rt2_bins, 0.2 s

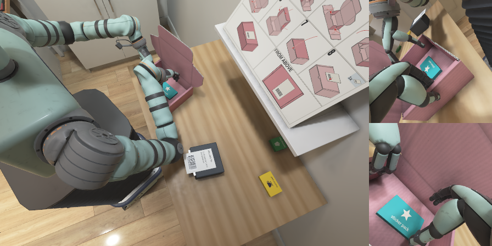R 432 -28 818, -1 0 -100, 100 0 -1, 75, tips 13 -5 104, 18 83 105, 3 83 105. L 431 109 799, 0 0 -100, 1 100 0, 4, tips 12 -32 104, 17 -48 105, 2 -48 105. Base. Camera 147 -422 1506, 27 27 -92, 72 -70 1

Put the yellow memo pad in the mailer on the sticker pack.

0 126 98 141 129 128 123 14 128 128 128 128 128 128 128 128 128 128 128 128 128 128 128 255 128 128 128 128 128 128 128 128 128 128 128 128
